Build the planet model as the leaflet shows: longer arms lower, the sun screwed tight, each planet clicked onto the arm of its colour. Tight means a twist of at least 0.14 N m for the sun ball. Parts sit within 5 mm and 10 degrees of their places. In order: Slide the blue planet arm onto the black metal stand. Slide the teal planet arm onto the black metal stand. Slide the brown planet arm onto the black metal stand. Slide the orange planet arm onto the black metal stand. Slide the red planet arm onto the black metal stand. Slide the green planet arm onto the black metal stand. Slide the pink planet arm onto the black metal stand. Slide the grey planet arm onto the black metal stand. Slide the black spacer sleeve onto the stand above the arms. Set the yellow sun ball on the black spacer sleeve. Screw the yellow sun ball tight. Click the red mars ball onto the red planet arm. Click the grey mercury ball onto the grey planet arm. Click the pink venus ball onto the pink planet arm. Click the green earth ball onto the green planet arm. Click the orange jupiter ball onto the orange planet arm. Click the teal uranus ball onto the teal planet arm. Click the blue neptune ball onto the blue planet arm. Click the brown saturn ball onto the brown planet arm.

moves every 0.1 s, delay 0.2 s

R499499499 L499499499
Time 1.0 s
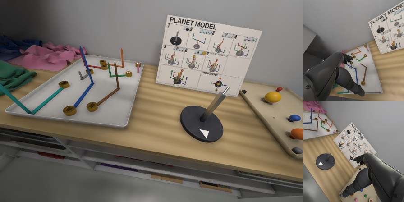C545 R591494281500600500477500597096t515488623i521606624m504606625r487607622l472604602e624501211 L486495310500600500523500403096t515512623i521394624m504394625r487393622l472396602e440493248 E484518

hold
Li501500500r500511501l500502501
L499499498i502500500m501500500r500542494l502524507
Li502500500m502500500r502563467l506554496
Lr503550448l507561468
Ll505538455
Ll501511465
Ll500500486
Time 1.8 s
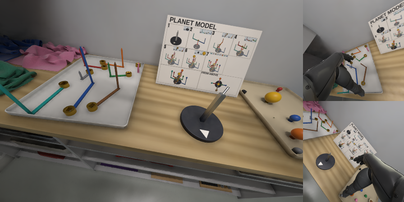C545 R591494281500600500477500597096t515488623i521606624m504606625r487607622l472604602e624501211 L486495310500600500523500403096t515512623i523394624m506394625r489457590l477451597e440493248 E484518

Lr500499495l501500495
Ll501499497
Ri501500500r500489501l500498501 Lr500500498l501500499
Ri502500500m501500500r500458494l502476507 Lr500500499l500499499
Ri502500500m502500500r502437467l506446496
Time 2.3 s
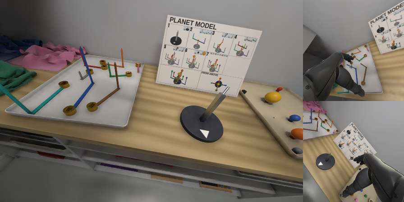C545 R591494281500600500477500597096t515488623i521606624m504606625r487607622l472604602e624501211 L486495310500600500523500403096t515512623i523394624m506394625r490460567l479462561e440493248 E484518

Rm502500500r503450448l507439468
Rl505462455
Rl501489465
Rl500500486
Rr500501495l501500495
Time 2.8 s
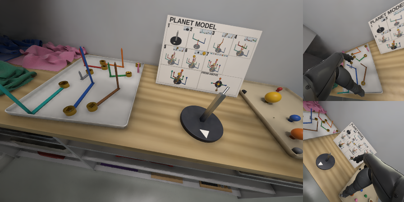C545 R591494281500600500477500597096t515488623i523606624m506606625r490540575l479538576e624501211 L486495310500600500523500403096t515512623i523394624m506394625r490460566l479461560e440493248 E484518

R500494496l501501497 L500494497501500500500e503501503
R500485494501500500500r500500498l501500499e505492501 L501484494e506498506
R501476493502500500500r500500499l500501499e508482501 L501474493501500500500e510493507
R501470494e508474500 L501468494501500500500e514487505
R500469497e504469499 L500469497e516486503
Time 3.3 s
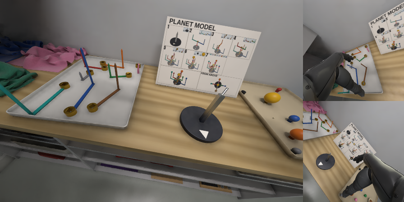C544 R591493281500600500476500597096t515488623i523606624m506606625r490540567l479538561e624502212 L486495310500600500523501403096t515512623i523394624m506394625r490460566l479461560e440494250 E484518

R498474500e504470499 L499476500e513485501
R498479503e505472498 L497481503e509485500
R498484504499500500500e506475499 L497486504e506487500
R498489504e507481501 L498491504499500500500e504491501
R497497503499500500500 L499499503
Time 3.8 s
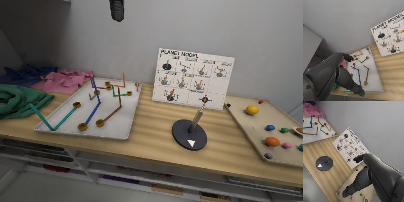C538 R588500294500600501475499597096t515488623i523606624m506606625r490540566l479539560e624508225 L482501322500600501525501403096t515512623i523394624m506394625r490460566l479461560e443507262 E484518

L499502502
hold
hold
hold
hold
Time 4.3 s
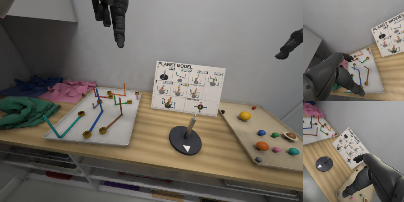C536 R585507302500600499475501597096t515488623i523606624m506606625r490540566l479539560e624511231 L480509329500600500525500403096t515512623i523394624m506394625r490460566l479461560e442514268 E484518

B500500493
B500500478
R500499499 B500500459
B500500445
B500500437
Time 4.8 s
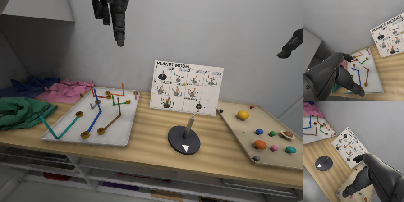C536 R586506301500600500475500597096t515488623i523606624m506606625r490540566l479539560e624511231 L480508328500600500525500403096t515512623i523394624m506394625r490460566l479461560e442513268 E484518

B500500435
B500500437
B500500448
B500500463
B500500480
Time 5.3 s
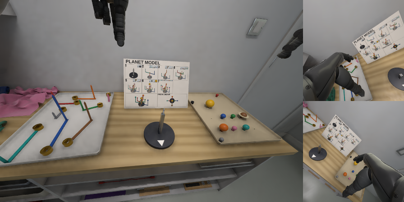C536 R586507301499600500475500597096t515488623i523606624m506606625r490540566l479539560e624511231 L480508328500600500525500403096t515512623i523394624m506394625r490460566l479461560e442513268 E484518

hold
hold
hold
hold
hold
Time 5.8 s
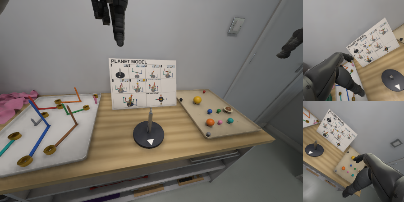C536 R585506301500600500475500597096t515488623i523606624m506606625r490540566l479539560e624511231 L480508328500600500525500403096t515512623i523394624m506394625r490460566l479461560e442513268 E484518

L499499498 E503501
E518504
E535507
E543509
E534507
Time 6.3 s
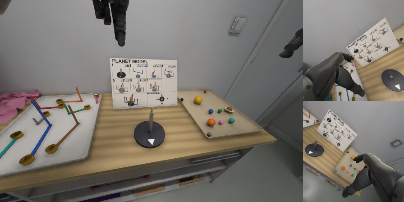C536 R587506300500600500477500597096t515488623i523606624m506606625r490540566l479539560e624511229 L482508329500600500523500403096t515512623i523394624m506394625r490460566l479461560e443513269 E485518

hold
hold
hold
hold
hold
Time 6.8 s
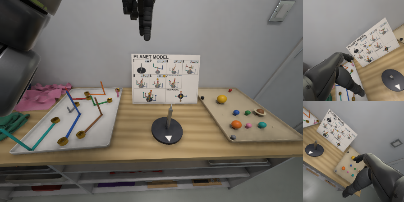C538 R597505286500600500491500600096t515488623i523606624m506606625r490540566l479539560e623510211 L497507330500600500509500400096t515512623i523394624m506394625r490460566l479461560e450512277 E494520

hold
R501503502502495500500t500503501i500494501m500497500 L493504497500497499500t500497501i500506501m500503500e491501501
R503509506503489500500t500508501i500489501m500492500 L487510496500494499500t500492501i500511501m500508500e479503501
R507518511505481501500t500512501i501486501m500488500 L477519494500490498500t500488501i501514501m500512500e465504502
R510524516507475502500t500512500i501488500m500488500 L471525492500487498500t500488500i501512500m500512500e458505500
R513529519509470504500t500511500i500489500m500488500 L466531490500484498500t500489500i500511500m500512500e455506498
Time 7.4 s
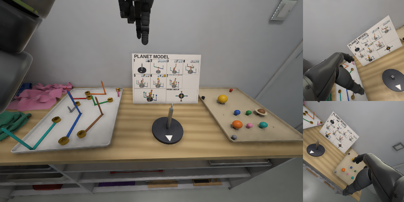C538 R598508288499600502482498598090t515494624i523596626m506601625r490540566l479539560e625513212 L494510330501600500514500401090t515506624i523404626m506399625r490460566l479461560e446513278 E494520

R514530520509467505500t500512500i500489500m500488500 L466531490500484498500t500488500i500511500m500512500e456506494
R514531521509466506500t500514500i500488500m500488500 L465530489501484498500t500486500i500512500m500512500e458500489
R514531522508466506500t500512500i500495500m500489500 L465530489501484498500t500488500i500505500m500511500e459495483
R514530521507468506500t500504500i500496500m500495500 L465530489501484498500t500497500i500504500m500505500e462492479
R513527519506471506500t500502500m500496500 L465531489500484497500t500498500m500504500e466492478
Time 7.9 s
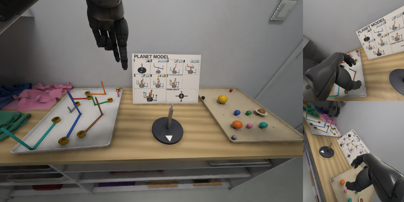C538 R604523299487598514435481573051t515513624i524578626m506581625r490540566l479539560e634533222 L478526325504600503540501408051t515487624i524422626m506419625r490460566l479461560e423515275 E494520

R510520514505478506500t500502500i500497500l500500499 L465531489501484498500t500498500i500503500e470490476
R506512509503485504500t501512498i499493499m500493498r500500498l500500498 L465531489501483498500t501487498i499507499m500507498r500500498l500500498e474488474
R502505503502492502500t500501500i500499500m500499500r500500499l500501500 L465531489501483498500t500499500i500501500m500501500r499500500l500500499e477492477
Ri500502500r500500501l500500501 L465531489501484498500t500502500i500498500e477503485
R499499499r500500501l500500501 L466531490501484498500t499505501r500500501l500500501e478511491
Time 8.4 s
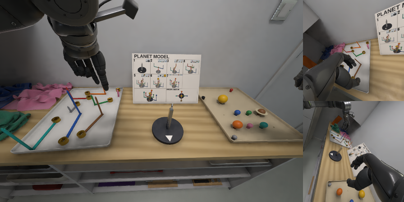C539 R609534306472595513414469541034t516523624i523572625m506573624r490540565l479539559e634535228 L461542321507600506564501423034t516477624i523428625m506427624r490460565l479461559e406510264 E494520

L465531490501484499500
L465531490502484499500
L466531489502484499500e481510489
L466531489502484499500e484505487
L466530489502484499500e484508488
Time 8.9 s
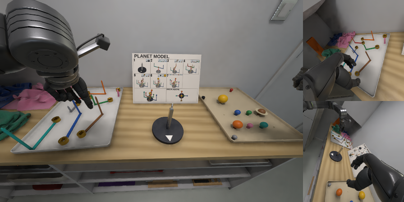C539 R610534307472595513414469540042t515518624i524575625m506575625r490540566l479539560e634535229 L444558316507599511583500444042t515482625i524425625m506425625r490460566l479461560e394515258 E494520

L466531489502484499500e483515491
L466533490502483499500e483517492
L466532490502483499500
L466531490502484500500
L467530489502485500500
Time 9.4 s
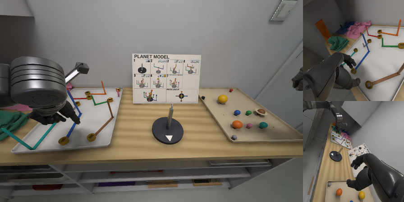C538 R610535307472595513414469540042t515518624i524575625m506575625r490540566l479539560e635535229 L428575312505598517595500470042t515482625i524425625m506425625r490460566l479461560e385521252 E494520

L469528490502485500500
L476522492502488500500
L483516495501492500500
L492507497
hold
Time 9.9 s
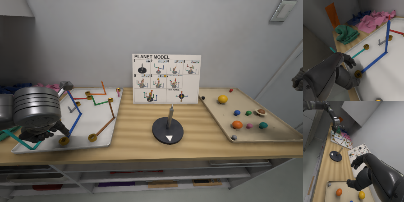C538 R610535307472595513414469540042t515518624i524575625m506575625r490540566l479539560e635535229 L413588308501598521600500493042t515482625i524425625m506425625r490460566l479461560e378530248 E494520

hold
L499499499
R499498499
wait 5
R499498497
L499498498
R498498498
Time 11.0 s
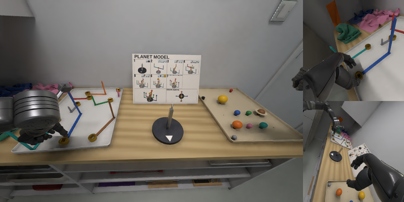C538 R610534307472595513414469540042t515518624i524575625m506575625r490540566l479539560e635535229 L412590308501598521600500495042t515482625i524425625m506425625r490460566l479461560e377532247 E494520

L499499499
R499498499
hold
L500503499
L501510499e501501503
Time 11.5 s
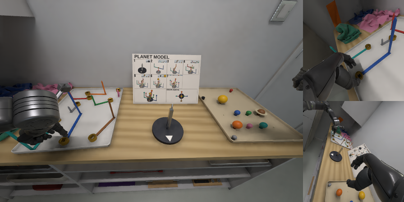C538 R610534307472595513414469540042t515518624i524575625m506575625r490540566l479539560e635535229 L412589308501598521600500495042t515482625i524425625m506425625r490460566l479461560e377532247 E494520

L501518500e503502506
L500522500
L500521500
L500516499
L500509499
